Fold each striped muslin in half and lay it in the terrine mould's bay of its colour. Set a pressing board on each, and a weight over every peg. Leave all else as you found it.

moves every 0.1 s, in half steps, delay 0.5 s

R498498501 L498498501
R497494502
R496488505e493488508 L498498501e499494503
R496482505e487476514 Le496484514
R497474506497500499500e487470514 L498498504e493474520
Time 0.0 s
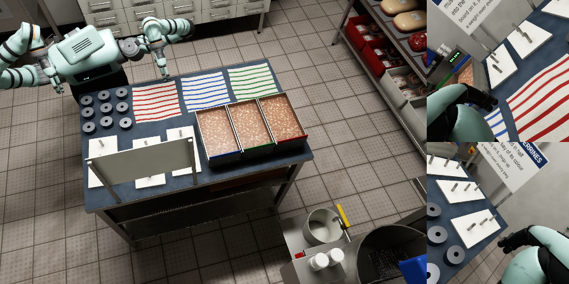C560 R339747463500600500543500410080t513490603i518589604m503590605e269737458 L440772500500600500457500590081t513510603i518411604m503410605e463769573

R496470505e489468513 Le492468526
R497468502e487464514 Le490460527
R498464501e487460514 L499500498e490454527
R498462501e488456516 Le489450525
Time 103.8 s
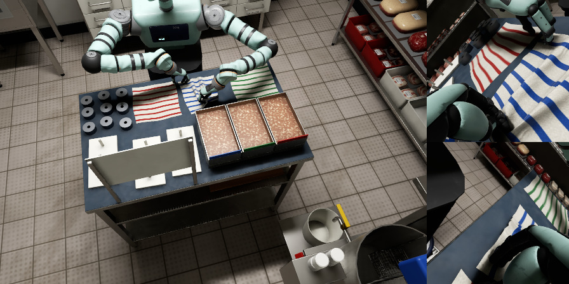C560 R455802512484599496596516525029t512518605i517556605m503563605e372741487 L491798481501600500597499525000t512444595i517461600m501446604e565766534

Rm501493500
Rm501497500
Rm500501500
Ri501497500
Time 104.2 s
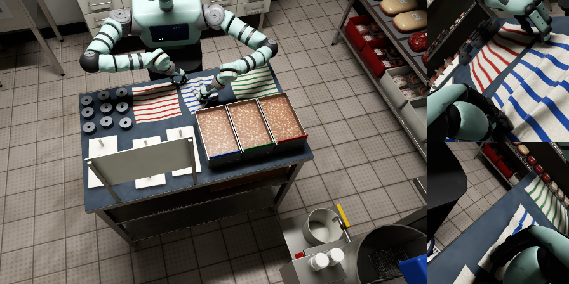C560 R453802511484599496596516525031t512518605i517560606m503564606e369741487 L491798481501600500597499525000t512444595i517461600m501446604e565766535

R498498501500500500500i501496500
R496496500499500503500m500501500
R498494501499498503500t500499500i500498500m500502500
R507486505i500501500
R521482509501500497500t500498500i499503500m500502500
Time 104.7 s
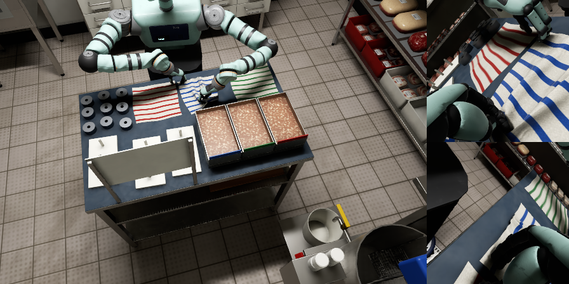C560 R453802511484599496596516525030t512518605i517563605m504559605e368741488 L491798481501600500597499525000t512444595i517461600m501446604e565766535

R540482509500500493500
R554486510501500490500t500498500i500503500m500502500
R567492512504500486500
R571496515503500485500t500498500i500502500
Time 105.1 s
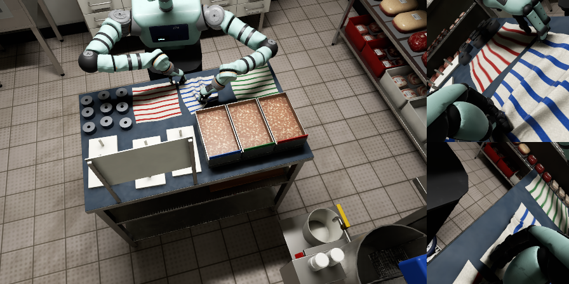C560 R453802511483599496595517525030t512518605i518560605m503561605e369740487 L491798480501600500597499525000t512444595i517461600m501446604e565766535

R564500514504500486500m500501500
R548504511503500489500
R530510508499500491500
R515514505
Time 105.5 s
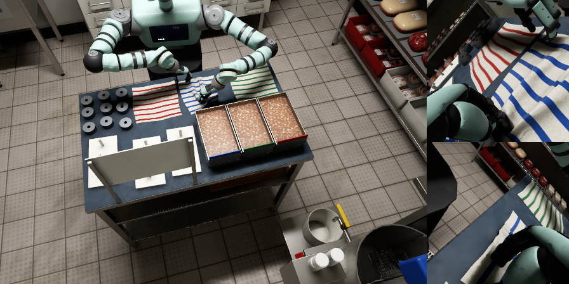C560 R463799513489599497596512525035t512516605i518563605m503563605e379741486 L491798481501600500597499525000t512444595i517461600m501446604e565766535

R505514504501500497500
R499512503
R498508501
R498502501
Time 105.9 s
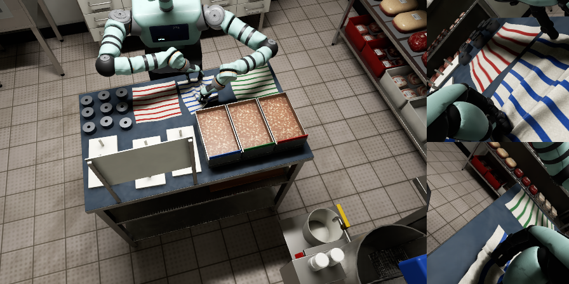C560 R476799515496600499597504526037t512514605i518564605m503564605e386745485 L491798481501600500597499525000t512444595i517461600m501446604e565766535

hold
hold
Rm500501500
Ri500501500
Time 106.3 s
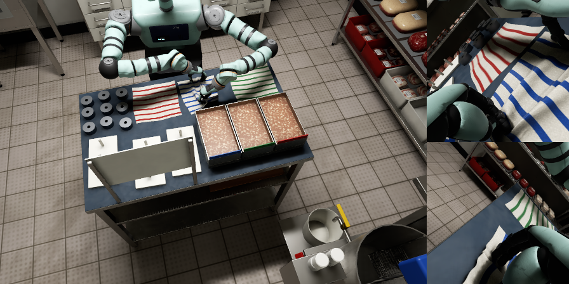C560 R478803516499600500597501526037t512514605i518564605m503564605e388748485 L491798481501600500597499525000t512444595i517461600m501446604e565766535

R498502501t501500500
hold
R497500502
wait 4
R498502501t501499500
Rt501503500i500497501m500498501
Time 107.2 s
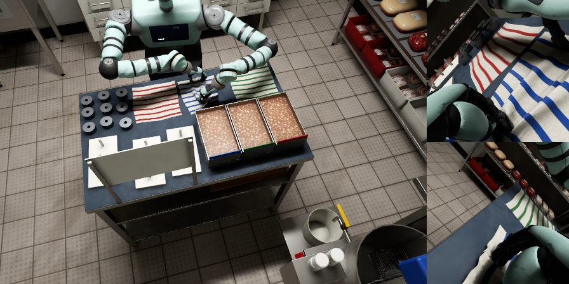C560 R478803516499600500597501526037t512514605i518564605m503565605e388749485 L491798481501600500597499525000t512444595i517461600m501446604e565766535

R498500501t500505500i500496500m500496500
Ri500495500m500495500
Rt500505500i500494500m500495500
Rt500505500m500495500
Ri500496500m500495500
Rt500505500i500498499m500495500
Rt500504500m500495500
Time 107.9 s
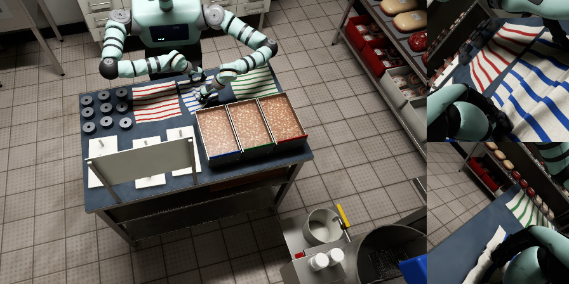C560 R478803516499600500597501526032t513518605i518563606m504562605e388749485 L491798481501600500597499525000t512444595i517461600m501446604e565766535

Rt500504500m500495500
R497502502t500505500i500499500m500495500
Rt500505500m500495500
Rt500506500m500494500
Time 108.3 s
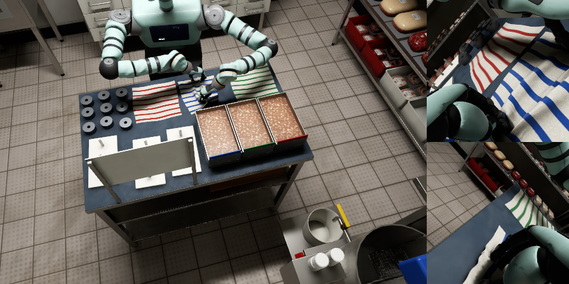C560 R478803516500600500597500526023t513523605i518562606m504555605e388749485 L491798481501600500597499525000t512444595i517461600m501446604e565766535

Rt500502499m500494500
R498500501t500502499m500494500
Rm500494499
R497502502t500507498i500496499m500498498
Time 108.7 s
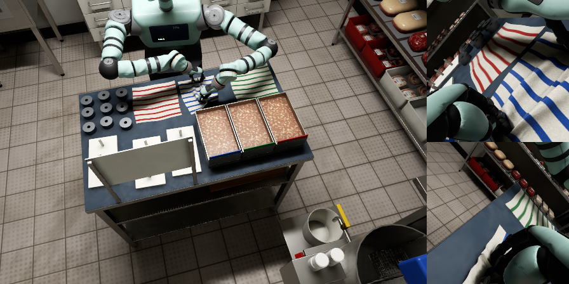C560 R478803515499600500597501526018t513525605i518562605m504550606e388749485 L491798481501600500597499525000t512444595i517461600m501446604e565766535

Rt501514496i499491498m500497497
Rt502519493i499487497m500496497
hold
Ri500493498m501496498
